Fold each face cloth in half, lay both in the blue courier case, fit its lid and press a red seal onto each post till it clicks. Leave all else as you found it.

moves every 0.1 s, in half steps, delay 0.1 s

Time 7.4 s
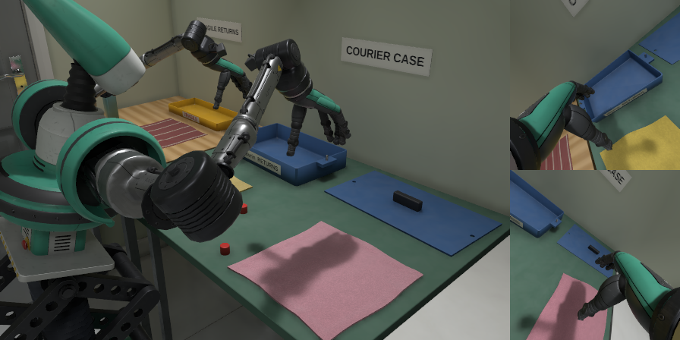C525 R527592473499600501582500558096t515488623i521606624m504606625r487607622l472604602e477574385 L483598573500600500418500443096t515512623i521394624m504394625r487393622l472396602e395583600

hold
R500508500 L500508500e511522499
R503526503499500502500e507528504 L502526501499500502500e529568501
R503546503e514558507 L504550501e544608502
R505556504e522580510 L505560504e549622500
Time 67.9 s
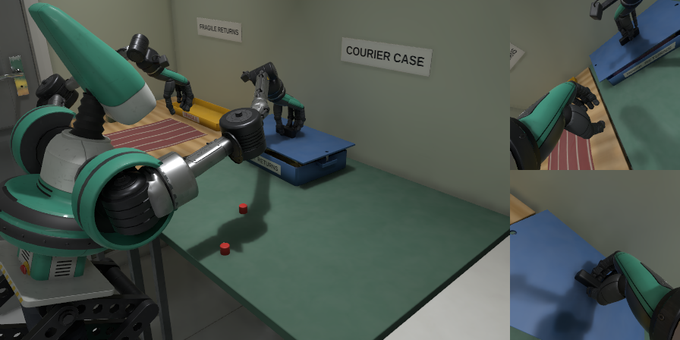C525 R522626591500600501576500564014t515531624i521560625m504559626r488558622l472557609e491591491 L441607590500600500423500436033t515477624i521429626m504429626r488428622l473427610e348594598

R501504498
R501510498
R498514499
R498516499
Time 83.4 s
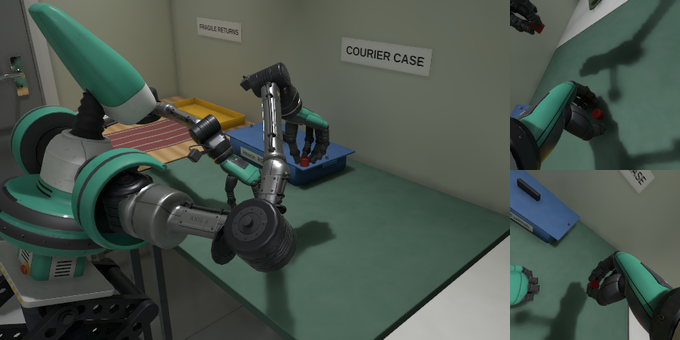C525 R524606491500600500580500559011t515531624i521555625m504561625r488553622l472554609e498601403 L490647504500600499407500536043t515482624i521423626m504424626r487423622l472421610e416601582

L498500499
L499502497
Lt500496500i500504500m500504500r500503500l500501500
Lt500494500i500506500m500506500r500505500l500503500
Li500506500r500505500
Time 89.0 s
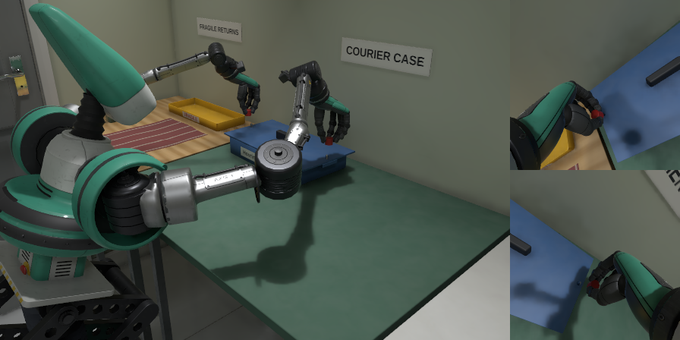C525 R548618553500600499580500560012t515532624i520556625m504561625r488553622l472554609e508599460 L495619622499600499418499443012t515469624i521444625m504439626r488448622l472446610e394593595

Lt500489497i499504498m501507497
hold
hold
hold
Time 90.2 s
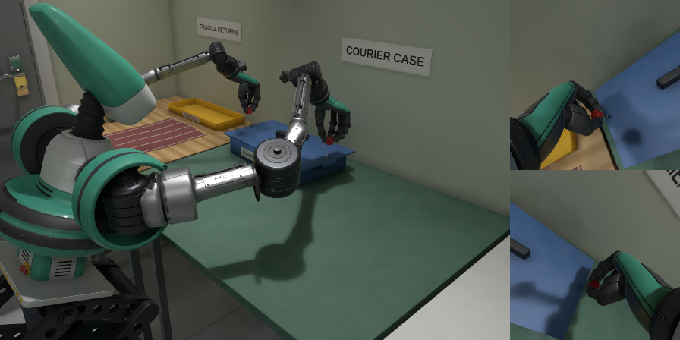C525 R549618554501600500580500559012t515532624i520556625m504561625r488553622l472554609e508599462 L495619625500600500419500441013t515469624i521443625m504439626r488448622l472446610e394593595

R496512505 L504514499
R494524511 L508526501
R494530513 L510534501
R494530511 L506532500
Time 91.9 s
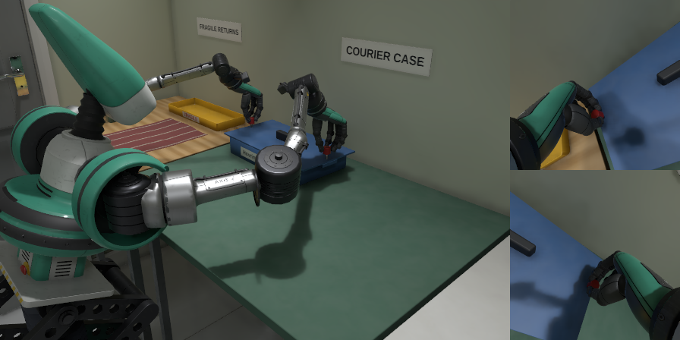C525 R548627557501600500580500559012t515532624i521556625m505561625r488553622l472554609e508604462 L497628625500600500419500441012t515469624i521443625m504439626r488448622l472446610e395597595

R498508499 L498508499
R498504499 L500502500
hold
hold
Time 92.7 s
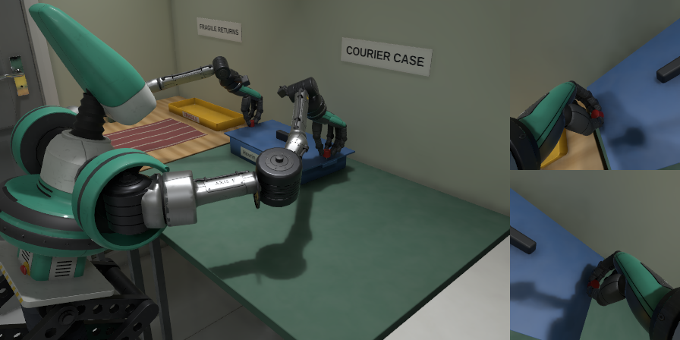C525 R548629557501600500580500559011t515532624i521556625m505561625r488553622l472554609e508605462 L497630625500600500419500441012t515469624i521443625m504439626r488448622l472446610e395598596

R500512500e501498496 L500514500t501480493i499511496m501512495
R500514500 L499518502t501477492i499512496
R500518500 L499522502t501474490i499513495m501513495
R500516500499500502500 L499522502t501473489i499514495
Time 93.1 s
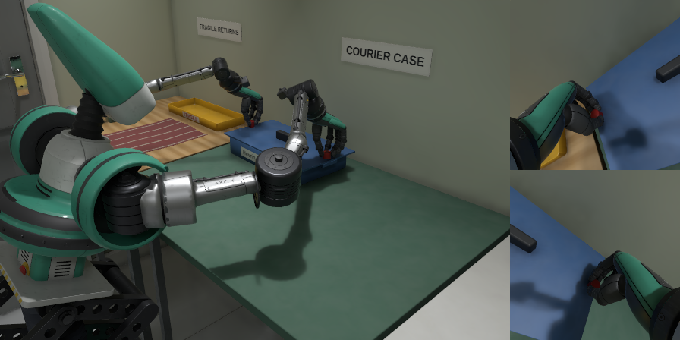C525 R548631556501600500580499559010t515533624i521555625m503561625r488553622l472554609e509605461 L497631625501600501419501441011t517468624i521443625m504440625r488449622l472447610e394599596

R502514501
hold
R501514503
hold
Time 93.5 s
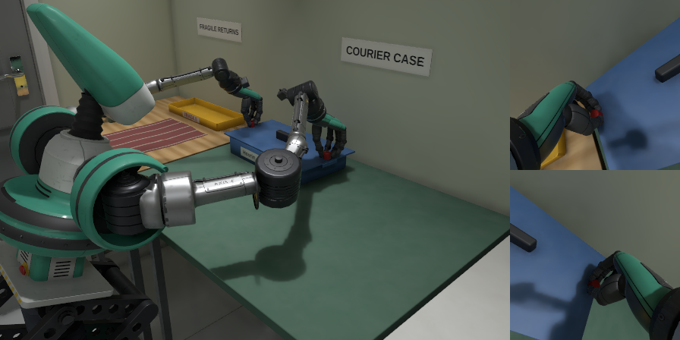C525 R548631556501600501580499559010t515533624i521555625m503561625r488553622l472554609e509605461 L497631625502600501419502441010t516467624i521444625m503440626r488449622l472447610e394599596

hold
R501512503
R501510503 L499516504t500474490m502514494
R502506501 L499510504
R500500500 L499504504
R500496500 L499498504
R499492502 L499492502
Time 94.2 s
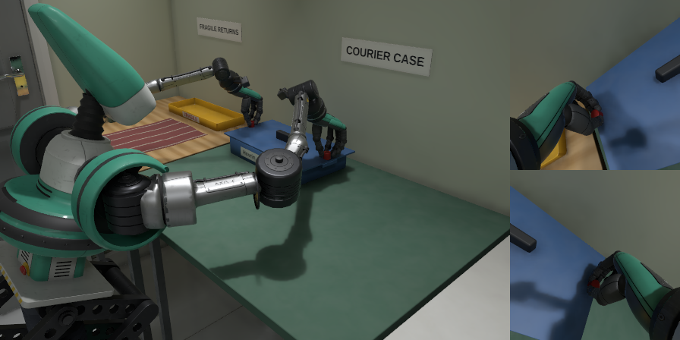C525 R548631556500600500580500559010t515533624i521555625m503561625r488553622l472554609e509605461 L497631625500600500419501441010t516468624i521444625m504440626r488449622l472447610e395598596

R499490502 L499490502
R499490502 L497490501
hold
hold
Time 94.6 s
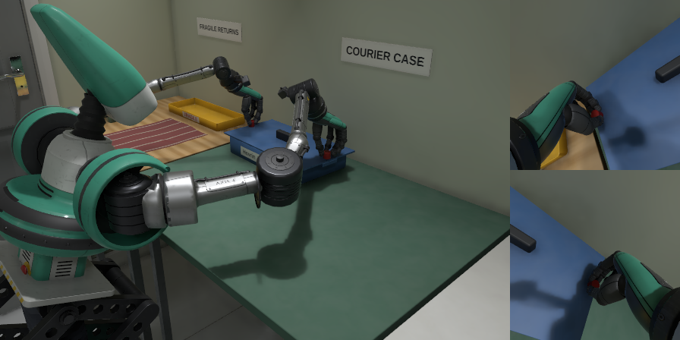C525 R548630557500600500580500559010t515533624i521555625m503561625r488553622l472554609e509604461 L497630625500600500420500441010t516467624i521444625m504439626r488449622l472447610e395598596

L498492499
L498494499t499475489
R499496497
Rt500513496i500494498m501492497 Lt499487496i500507498m501508497
R499498497t499500500i500499500m500499500 L498498499t500500501i500499500m500501500
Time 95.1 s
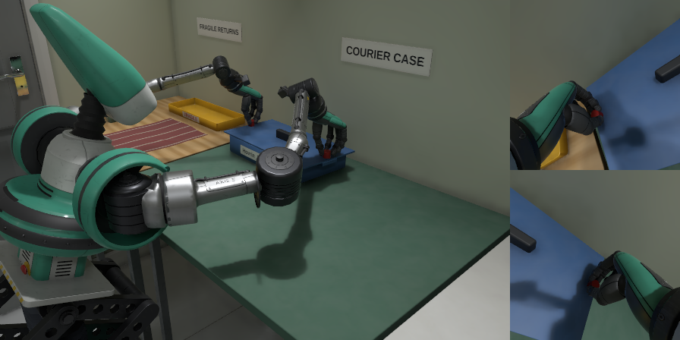C525 R548630557500600500580500559010t515533624i521555625m503561625r488553622l472554609e509604461 L497630625500600500419500441010t516467624i521444626m504439627r488449622l472447610e395598596

R499500497t500499500i500501500m500501500r500501500l500501500 L498500499t500501500m500499500r500499500l500499500
R499502497t500499500i500502500m500502500r500502500l500502500 L499502497t500501500i499498500m500498500r500498500l500498500e498494499
R499506497t500499499i500502499m500502499r500503500l500503500 L498506499t500501499i500498500m500497500r500497500l500497500
Rt500498500i500503500m500503500r500504500l500504500 L498506499t500502500i500497500m500497500r500496500l500496500
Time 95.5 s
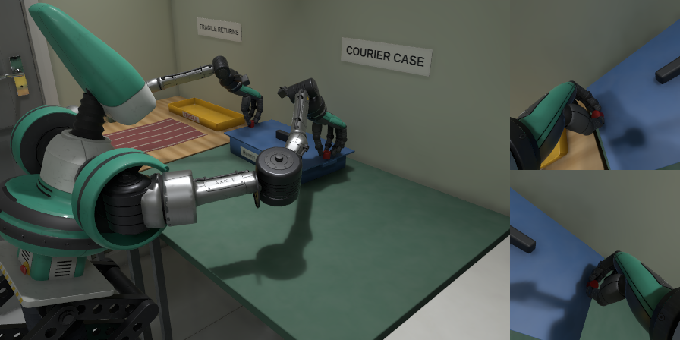C525 R548630557500600500580500559015t515531624i521558625m503563626r488554622l472556609e509604461 L497630625501600501419501441015t517470624i521442626m504437627r488447622l472445610e394597595

Rt500492500i500512500m500508500r500511500l500508500 Lt499508499i500488499m500493499r500489500l500489500
R500502500t500490501i499518500m501510500r500516500l500514500 Lt499510500i500483499m500491499r500484500l500481500
R500494500t500493501i500513500m501506500r500513500l500511500 L501496498t499507500i500488500m500493499r500488500l500485500
R498484499t500497500i500505500r500509500l501510500 L501484498i500495500r500490500l501491499
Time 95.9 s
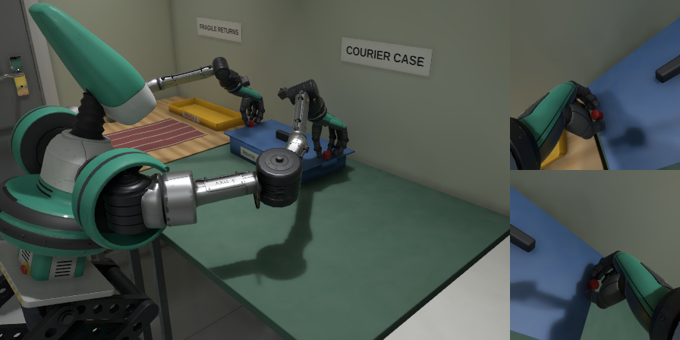C525 R548630557500600500580500559036t515522625i521573625m504572625r488569622l472569610e509604461 L497630625500600500419500441035t516478624i521427625m504428626r487433622l472428610e394597596

R495464496i500499500l500506500 L497464497
R490444492 L490444492i500501500r500496500
R475436479 L474436478
R450446460 L451446458
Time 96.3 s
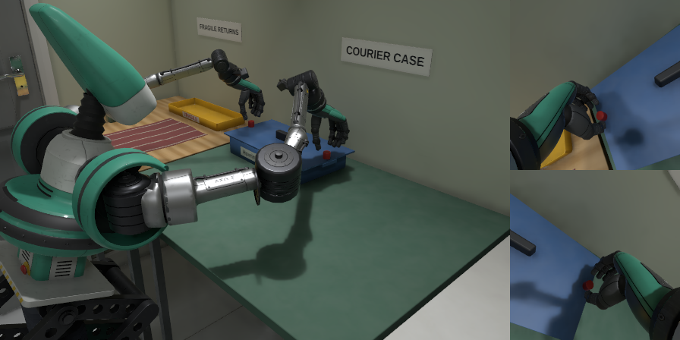C525 R546621555500600500580500559036t515522624i521573625m504572626r488573622l472575610e508601461 L495621623500600500419500441036t516479624i521427625m504427626r487427622l473426609e393594595

R429460442e510488440 L429458442e428484520
R415466433e508490433 L418466432e419488521
R412470430e506492434 L413470428e418490517
R414476430e503496442 L414476429e426496513
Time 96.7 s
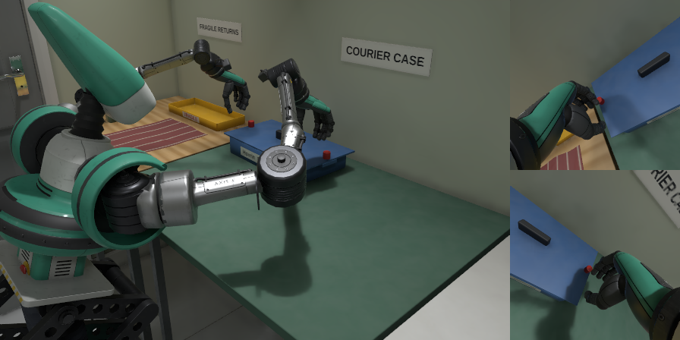C525 R530614542501600501580499559036t515522624i521573625m504572626r488573622l472575610e510599448 L480614611501600501420501441036t516479624i521428625m504427626r487427622l473425609e378592599

R430478440 L428480439e441496505
R449482457 L449484457
R470492475 L470490475
R487498489 L489496490
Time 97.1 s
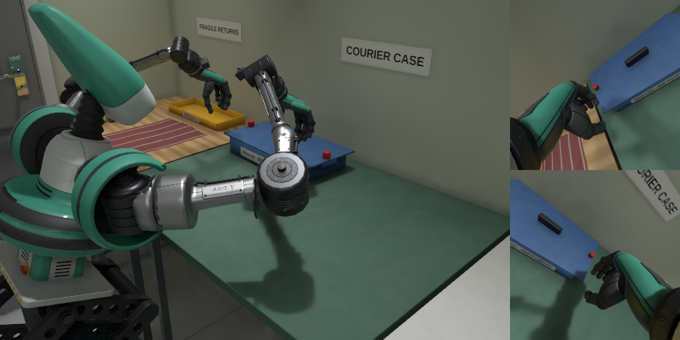C525 R519611533501600500580499559036t515522624i521573625m504572626r488573622l472575610e510599442 L469611602501600501420501441036t516479624i521428625m504427626r487427622l473426609e369591600

R496500499 L497500497
hold
hold
hold
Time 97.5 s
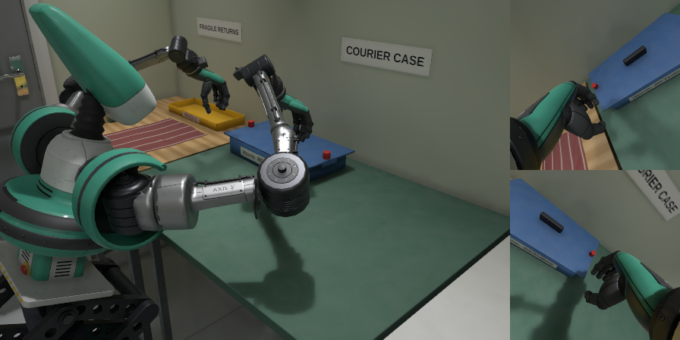C525 R519611533500600500580500559036t515522624i521573625m504572626r488573622l472575610e510599441 L468611602500600500420500441036t516479624i521428625m504427626r487427622l473425609e368591600

hold
hold
hold
hold
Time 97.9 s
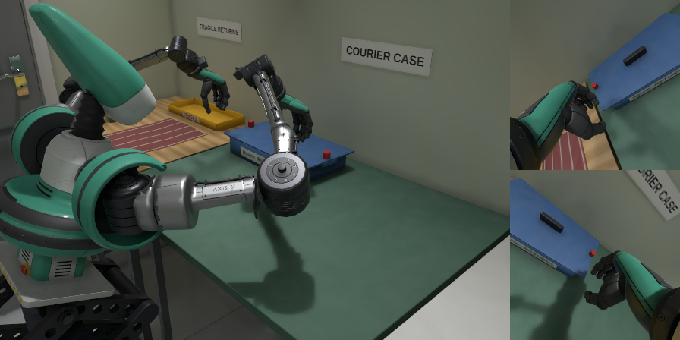C525 R519611533500600500580500559036t515522624i521573625m504572626r488573622l472575610e510599441 L468611602500600500419500441036t516479624i521428625m504427626r487427622l473425609e368591600

hold
hold
hold
hold
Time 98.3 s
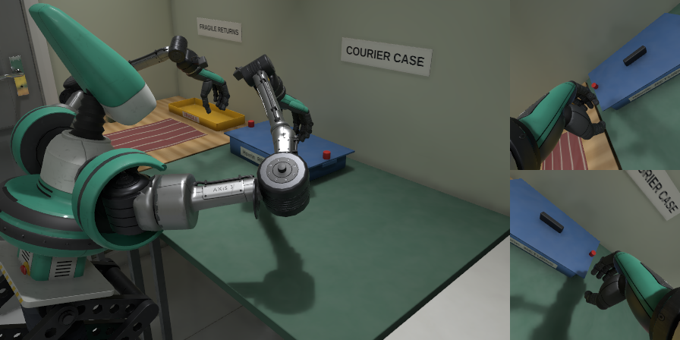C525 R519611533500600500580500559036t515522624i521573625m504572626r488573622l472575610e510599441 L468611602500600500419500441036t516479624i521428625m504427626r487427622l473425609e368591600

done
